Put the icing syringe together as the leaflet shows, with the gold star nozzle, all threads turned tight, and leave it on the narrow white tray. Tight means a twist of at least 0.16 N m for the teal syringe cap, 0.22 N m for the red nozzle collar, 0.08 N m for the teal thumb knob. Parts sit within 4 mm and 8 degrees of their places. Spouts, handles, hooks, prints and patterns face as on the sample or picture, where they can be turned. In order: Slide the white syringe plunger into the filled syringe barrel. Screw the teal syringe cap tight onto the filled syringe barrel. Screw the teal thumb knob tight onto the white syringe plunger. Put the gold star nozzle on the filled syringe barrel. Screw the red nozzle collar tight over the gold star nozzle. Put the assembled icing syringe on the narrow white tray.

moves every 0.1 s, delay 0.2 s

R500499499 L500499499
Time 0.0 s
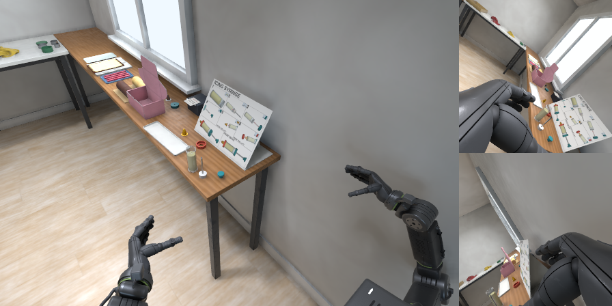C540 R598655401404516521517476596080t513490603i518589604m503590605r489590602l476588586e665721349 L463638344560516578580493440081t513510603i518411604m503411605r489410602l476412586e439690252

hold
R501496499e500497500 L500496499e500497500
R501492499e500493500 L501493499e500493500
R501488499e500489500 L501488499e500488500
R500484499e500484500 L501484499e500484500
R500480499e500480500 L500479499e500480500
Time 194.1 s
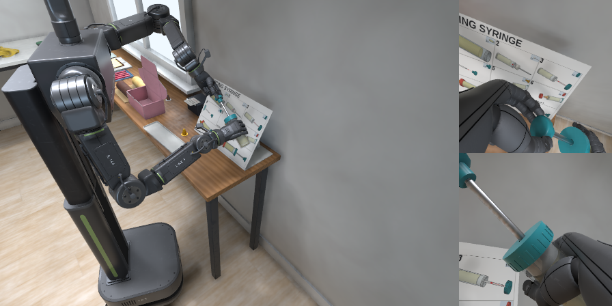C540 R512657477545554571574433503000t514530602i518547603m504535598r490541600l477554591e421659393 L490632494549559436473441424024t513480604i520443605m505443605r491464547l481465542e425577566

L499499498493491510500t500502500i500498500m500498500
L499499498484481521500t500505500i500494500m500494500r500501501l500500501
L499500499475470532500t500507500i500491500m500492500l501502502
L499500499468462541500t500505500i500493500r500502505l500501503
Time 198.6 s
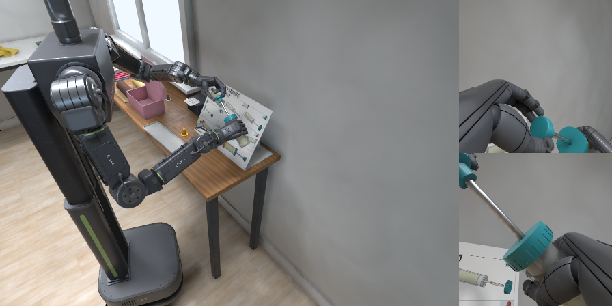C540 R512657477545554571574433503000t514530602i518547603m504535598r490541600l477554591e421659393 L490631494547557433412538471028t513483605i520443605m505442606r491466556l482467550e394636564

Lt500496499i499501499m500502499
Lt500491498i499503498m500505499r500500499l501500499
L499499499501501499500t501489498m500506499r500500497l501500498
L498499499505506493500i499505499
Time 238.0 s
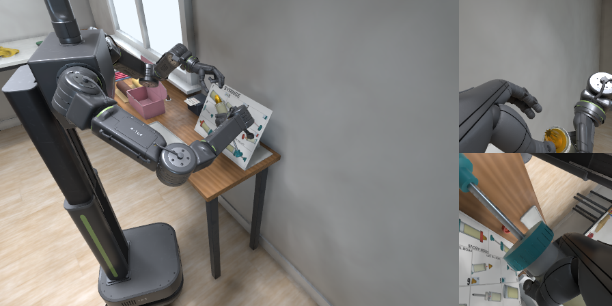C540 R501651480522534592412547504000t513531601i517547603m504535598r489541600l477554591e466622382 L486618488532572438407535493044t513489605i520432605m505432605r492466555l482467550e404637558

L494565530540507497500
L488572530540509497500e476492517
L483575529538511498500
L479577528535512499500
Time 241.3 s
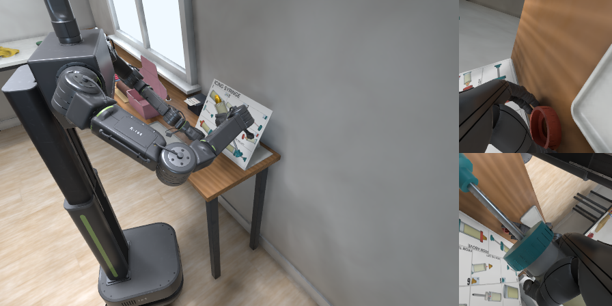C540 R501651480522534592412547504000t513531601i517547603m504535598r489541600l477554591e466621382 L465714522536585539428499569060t513497605i520425605m505425605r492466555l482468550e380642562

Lt500496500i500505500m500505500
Rm500497498r500500501 Lt499500500i500505500m500505500
Lt500501500i500505500m500499500
Lt500494500i500501500m500501500l500500499
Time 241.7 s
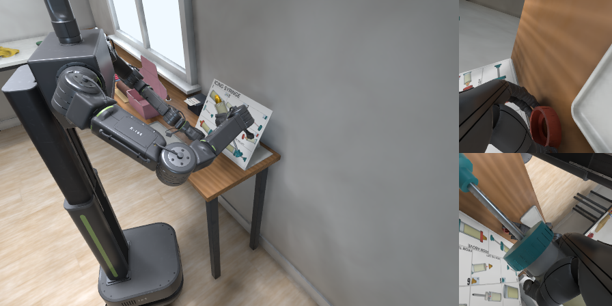C540 R501651480522534592412547504000t513531601i517547603m504535598r489541600l477554591e466621382 L465714522536585539428499569050t513493605i520431605m505431605r492466555l482468550e380642562

Lt501486499i500502500m500504499r500500498l500500498
Lt501481498i500505499m500507498
Lt501484498i500507499r500500497l501500498
Lt501484498i500509499m500509498l501500498
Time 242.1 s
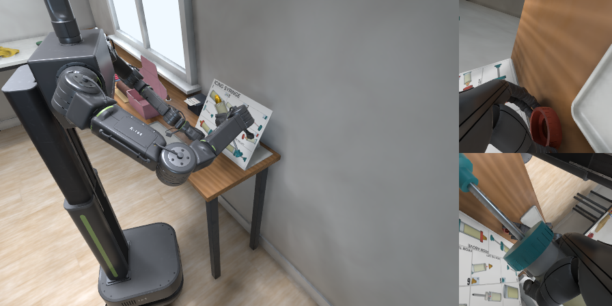C540 R501651480522534592412547504000t513531601i517547603m504534598r489542601l477554591e466621382 L465714522536585539428499569048t513493605i520432605m505432605r492466555l482468550e380642562

Lr500500498
Lr500500498l500500498
hold
Lr500500498l500500498
hold
L499496499r499500498l500499498
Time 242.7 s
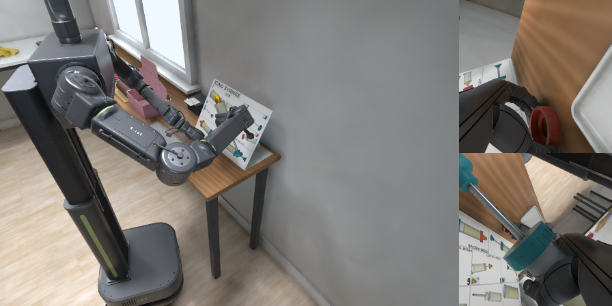C540 R501651480522534592412547504000t513531601i517547603m504534598r489542601l477554591e466621382 L465714522536585539428499569047t513492604i520432605m505432605r492466550l483467545e380642562

L499489500
L499478500
L499467500r500499499l500499499
Rm500498498r501498499 L499461499499498503500
L499460499497494508500
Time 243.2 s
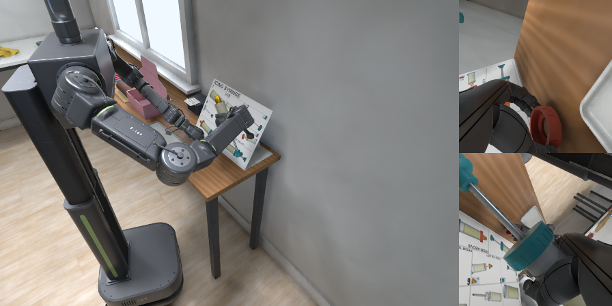C540 R501651480522534592412547504000t513531601i517547603m504534598r489542601l477554591e466621382 L465710522536585539428499569047t513492604i520432605m505432605r491466548l482466544e380640563

Rr501497498 L499466497495490515500
Rm500498499r500496498 L498474495492487521500
L496482491488485526500r500499499l500499500
L494487488484485529500
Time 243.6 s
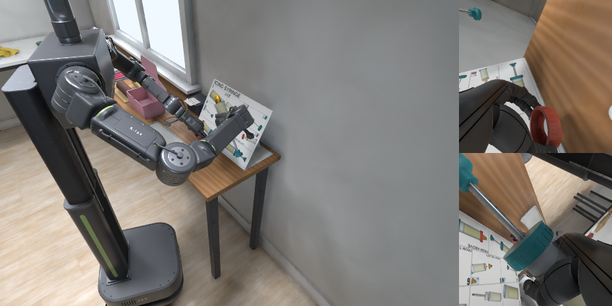C540 R501651480522534592412547504000t513531601i517547603m504535598r490541600l477554591e466621382 L465699522525589538424495564047t513492604i520432605m505432605r492465548l482466543e382635567

Rr500499500 L492491483480486531500
Rr500500501 L491495480476488530500
L490499476473490529500
L491504473469491526500
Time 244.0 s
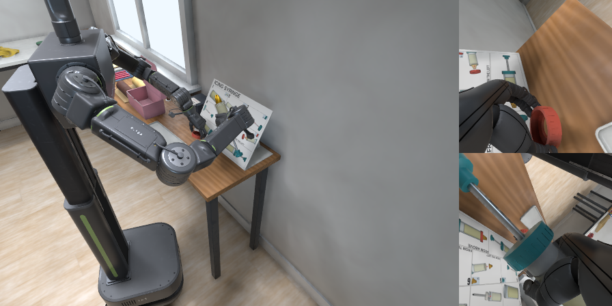C540 R501651480522534592412547504000t513531601i517547603m504535598r489540600l476554591e466621382 L462695517490597522418479554047t513492604i520432605m505432605r492465547l482465543e390633568

L492508472466492523500
L493511471464493520500
L494514471463494516500
L495516472462494513500
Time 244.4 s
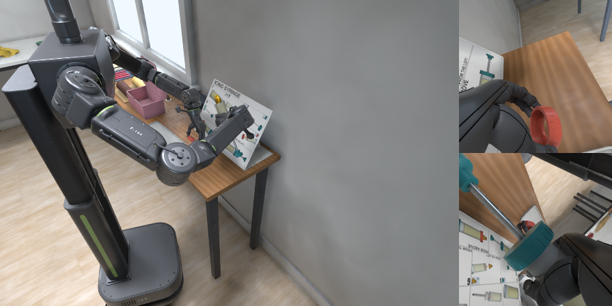C540 R501651480522534592412547504000t513531601i517547603m504535598r489541601l476554591e466621382 L458697508462592488420474554047t513492604i520432605m505432605r492465547l482465543e395634565

L496516474462494509500
L497515477465494507500
L498514481469494504500
L499514484475495503500
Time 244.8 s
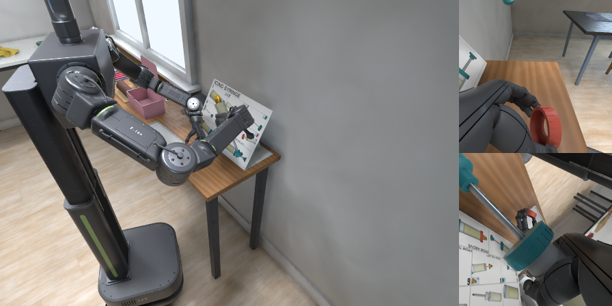C540 R501651480522534592412547504000t513531601i517547603m504535598r489541601l476554591e466621382 L457701498451572451420485558047t513492604i520432605m505432605r492465547l482465543e394641559

L499515488481496501500
L499518493
L499516497
hold
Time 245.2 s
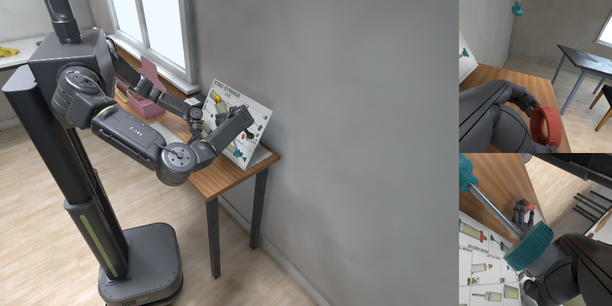C540 R501651480522534592412547504000t513531601i517547603m504535598r489541601l476554591e466621382 L457706493452554431417498556047t513492604i520432605m505432605r492465547l482465543e394648549

L498504499500500500500
hold
hold
hold
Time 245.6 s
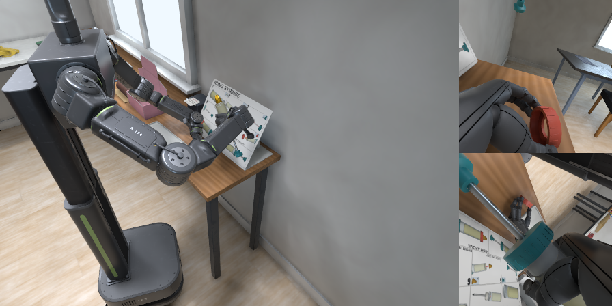C540 R501651480522534592412547504000t513531601i517547603m504535598r489541601l476554591e466621382 L457709492452552429417500556047t513492604i520432605m505432605r492465547l482465543e396650545

Rr501498498 L499501500
L499503500
Rr501497498 L499504500499500500500
Rr501496498 L499504499
L499504499499500501500
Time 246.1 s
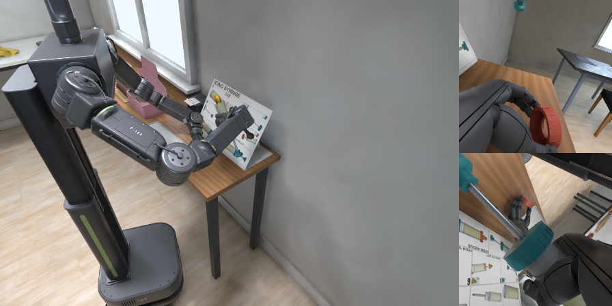C540 R501651480522534592412547504000t513531601i517547603m504535598r490541600l477554591e466621382 L457710492452552429417500556047t513492604i520432605m505432605r492465547l482465543e396650545

L499504499
hold
Lt501488499i499506499m500507499r500499500
Lt500496500i499502500m500502500r500499500
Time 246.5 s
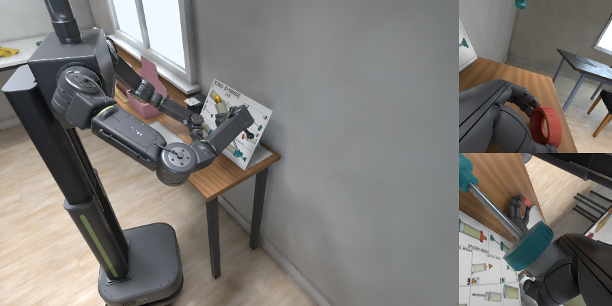C540 R501651480522534592412547504000t513531601i517547603m504535598r490539599l477554591e466621382 L457711492452551428417500556047t513492604i520432605m505432605r492465547l482465543e397651543

Lt499500500i500499500m500499500r500501500
Lt499501500i500499500m500499500r500501500
Lt499502500i500498500m500498500
Rr500499499 Lt499502500i500498500m500498500
Lt499505500i500494500m500494500r500500501l500501501
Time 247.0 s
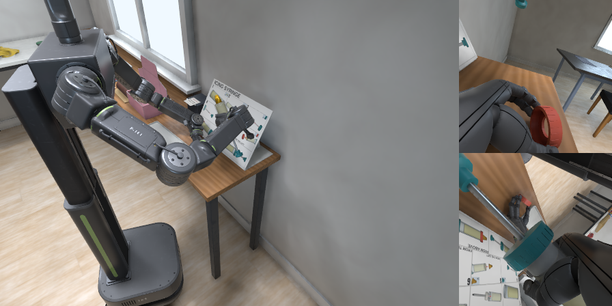C540 R501651480522534592412547504000t513531601i517547603m504535598r490539599l477554591e466621382 L457711492452551428417500556050t514493604i520431605m506431605r492465547l482465543e397651543

Li500493500m500493500r500502502l500500502
Rr500500501 Lr500501505l500501503
hold
Lt500502500i500498500m500497500r500500503l501502504
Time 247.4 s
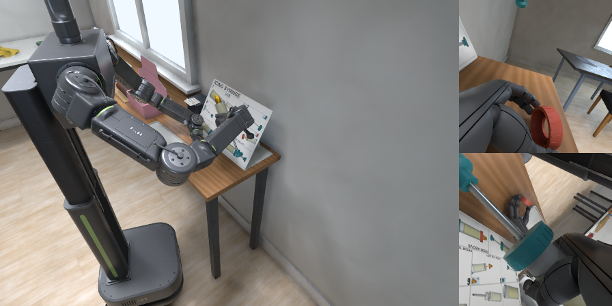C540 R501651480522534592412547504000t513531601i517547603m504535598r490539598l477554591e466621382 L457712492452551428417499556060t513498605i520425605m506425605r492466548l481465544e397651543

Rr500498499 L499499500502500498500r500500502
L498498499506500496500r500500502
L498496499512500492500l500500502
L497495498518500488500r500500502
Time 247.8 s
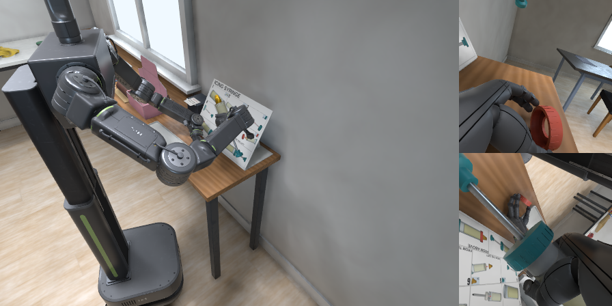C540 R501651480522534592412547504000t513531601i517547603m504535598r490541600l477554591e466621382 L457711492452551429417500556066t513500604i520422605m506421605r492466553l482467548e397651543

L496494497524500484500
L496493496530500480500
L495493494535501476500
L494493493539501473500
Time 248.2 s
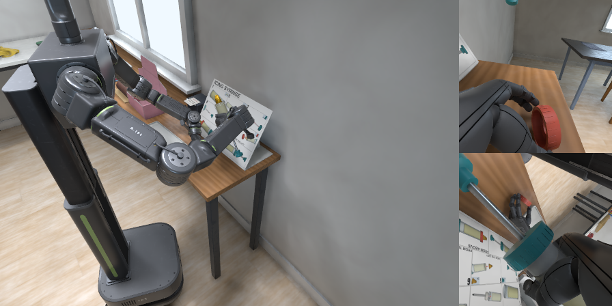C540 R501651480522534592412547504000t513531601i517547603m504535598r490540599l477554591e466621382 L456711492458567439417499556067t513500604i520421605m506421605r492466555l482467550e392649549

L494493491541502471500
L495494490543501469500
L497496491544500468500
Rr500499500 L498497493544499469500
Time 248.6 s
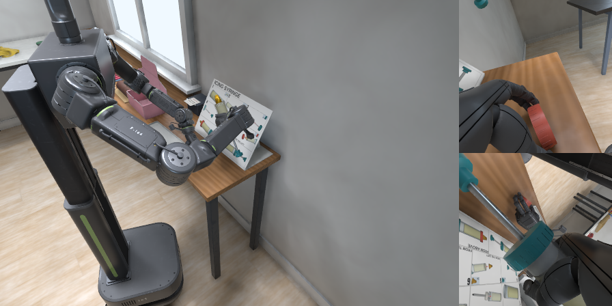C540 R501651480522534592412547504000t513531601i517547603m504535598r490540599l477554591e466621382 L455711491480594474417498556067t513500604i520421605m506421605r492466555l482467550e387645556

L498499495541499471500
L497500495538499473500
L496501496533500477500
L496502497529500481500
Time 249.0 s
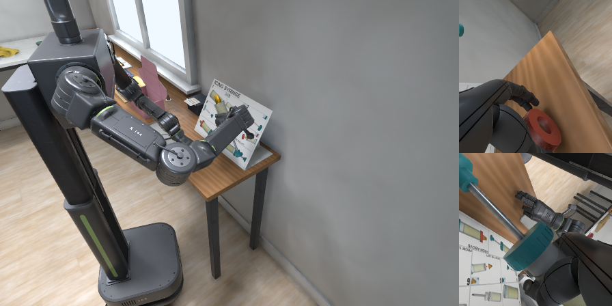C540 R501651480522534592412547504000t513531601i517547603m504535598r490540600l477554591e466621382 L455710490509598515417499556067t513500604i520421605m506421605r492466555l482467550e379653546

L496503498522500486500
L498502499515500490500
L498501499509500495500
hold
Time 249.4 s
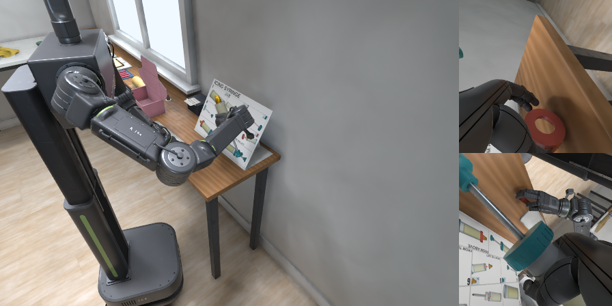C540 R501651480522534592412547504000t513531601i517547603m504535598r489541600l477554591e466621382 L455710490532582548417500556067t513500604i520421605m506421605r492466555l482467550e373658536

hold
hold
hold
L499500501
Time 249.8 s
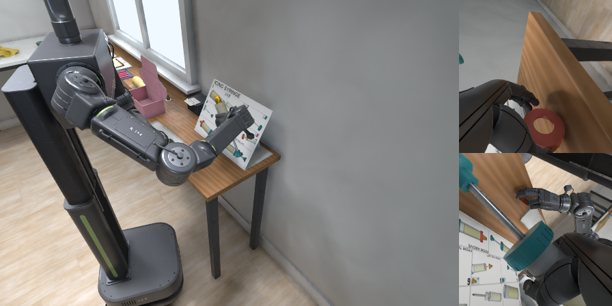C540 R501651480522534592412547504000t513531601i517547603m504535598r489541600l477554591e466621382 L455710490537575556417499556067t513500604i520421605m506421605r492466555l482467550e373659534

L498501501t500497500i500504500m500503500
Lt500495500i500506500m500505500
Lt500495500i500506500
Lt500495500i500506500m500505500
L499499500t500495500i500506500m500505500
Lt500495500i500505500m500505500
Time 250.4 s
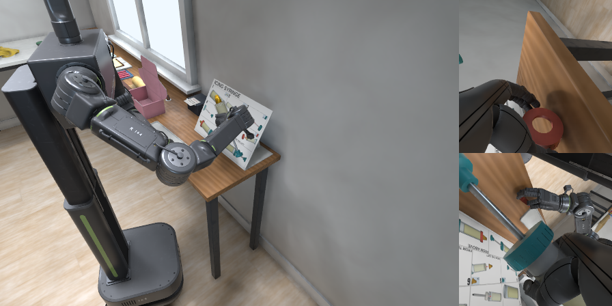C540 R501651480522534592412547504000t513531601i517547603m504535598r489541600l477554591e466621382 L455711490536574556417499556058t513496604i520427605m506425605r492466555l482467550e373659534

Lt500495500i500505500m500505500
Lt500501500i499500500m500505500
Lt500499500i499500500m499500500
Lt500489500i499504500m499503500r500500499l500500499
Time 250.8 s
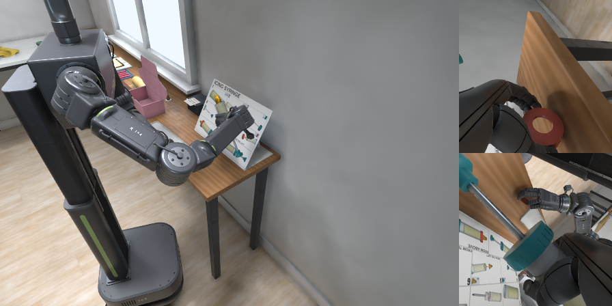C540 R501651480522534592412547504000t513531601i517547603m504535598r489541600l477554591e466621382 L455711490536574556417499556050t513493604i521431605m506431605r492466555l482467550e373659534

Lt501479497i499510499m500507498r500500498l500500498
Lt501474495i499513498m500512497r500500497l501500498
Lt501476496i499514498l501500498
Lt501475496i499515498m500513497r500500498l501499498
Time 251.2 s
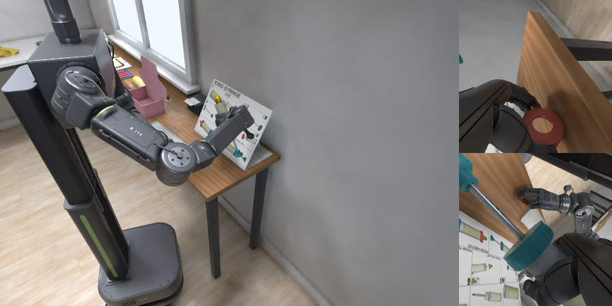C540 R501651480522534592412547504000t513531601i517547603m504535598r489541600l477554591e466621382 L455711490536574556417499556048t513491605i520431605m505431605r492466554l482467549e373659534

Lr500500498
Lt502475495r500500498l500500498
hold
Lt502474495r500500498l500500498
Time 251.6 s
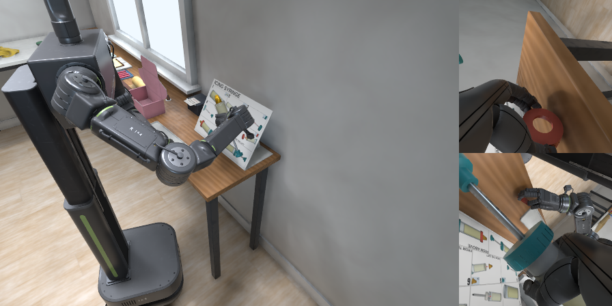C540 R501651480522534592412547504000t513531601i517547603m504535598r489541600l477554591e466621382 L455711490536574556417499556046t512491605i520433605m505432605r492466551l483466547e373659534

hold
L499495500
L499488500r499499498l500499499
L500478502498499499500e502497509
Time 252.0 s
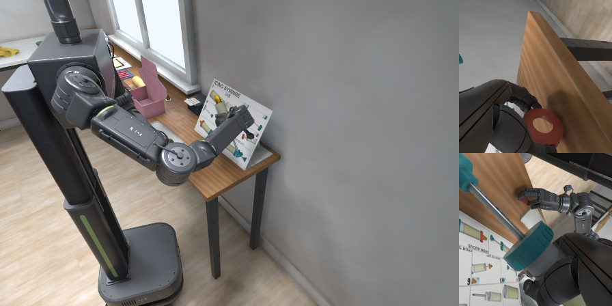C540 R501651480522534592412547504000t513531601i517547603m504535598r489541600l477554591e466621382 L455711490536574556417499556046t512491604i520433605m505432605r492466549l482467545e373659534

L501470505494497498500
L504466510487494497500
L507468516480491497500r500499499l500499499
L509470521473488496500
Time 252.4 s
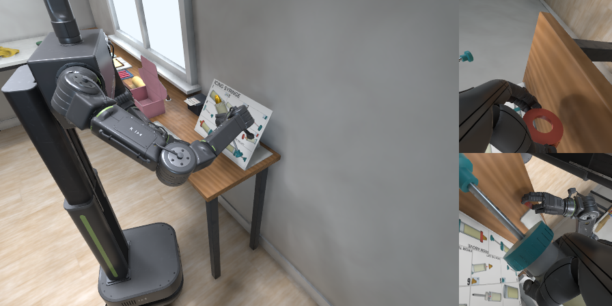C540 R501651480522534592412547504000t513531601i517547603m504535598r489541600l477554591e466621382 L455704490536576554416502554046t512491604i520433605m505432605r491466548l482466544e373658536

L512469525466486495500
L514466526462484494500
L516462526460484493500
L516459524460484493500e489486522
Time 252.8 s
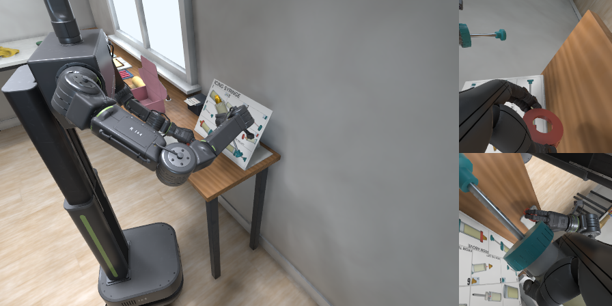C540 R501651480522534592412547504000t513531601i517547603m504535598r489541600l477554591e466621382 L459694496534588533410520540046t512491604i520433605m505432605r491465547l482465543e370655543

L517457521459485493500
L517455517459486494500
L518453514458487494500
L518451510458487494500
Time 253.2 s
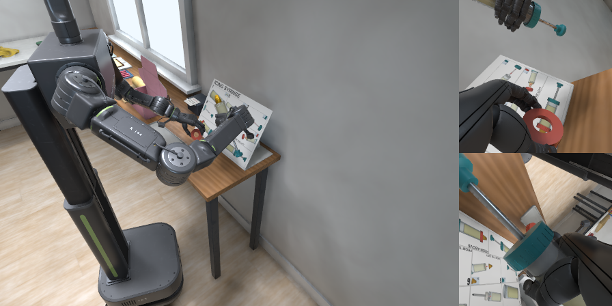C540 R501651480522534592412547504000t513531601i517547603m504535598r489541600l477554591e466621382 L465682503537593497408537510046t512491604i520433605m505432605r491465547l482465543e366651550

L518450506457488494500
L517449502457489494500
L517448498457491493500
L516447494457493493500e507510487
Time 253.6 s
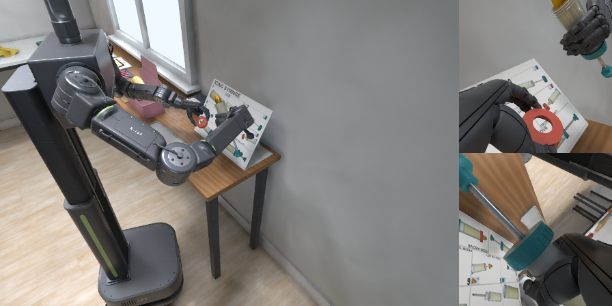C540 R501651480522534592412547504000t513531601i517547603m504535598r489541600l477554591e466621382 L471666505545580462411540478046t512491604i520433605m505432605r491465547l482465543e364649552

L516446491457494493500e510512483
L514446489457496494500
Rr500499500 L512448488459497494500t503474495i498514498r500499500
L509453488463499495500
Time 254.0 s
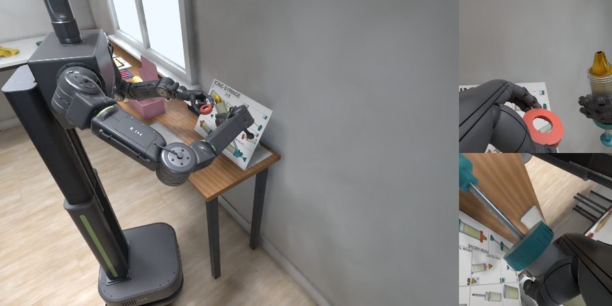C540 R501651480522534592412547504000t513531601i517547603m504535598r489541600l477554591e466622382 L477648502554551433416529454046t512491604i520433605m505432605r491465547l482465543e365652549

L506459489468499495500
L504469490476500496500
Rr501500500 L504481492483500497500
L503491494490500498500
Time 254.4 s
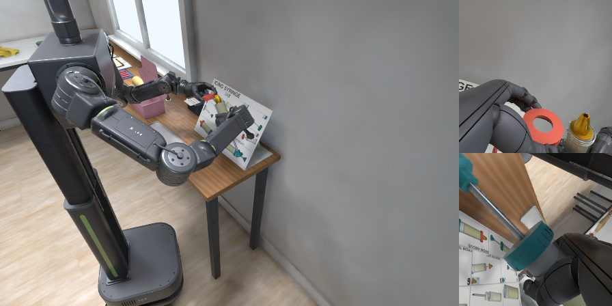C540 R501651480522534592412547504000t513531601i517547603m504535598r489541600l477554591e466622382 L480632498557518420418512444046t513491605i520432605m505432605r492464547l482465543e369656541

Rr500499500
Rr500497499
hold
hold
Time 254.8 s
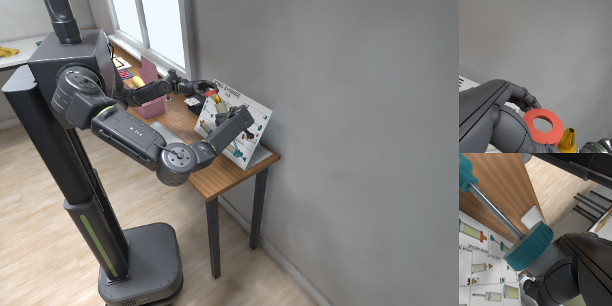C540 R501651480522534592412547504000t513531601i517547603m504535598r490542601l477554591e466622382 L482628496558507419418507443046t513491605i520432605m505432605r492464547l482465543e371658536

Rr500499500
L499499499
L502496494
L505492488
L508487481499500499500
L511484476
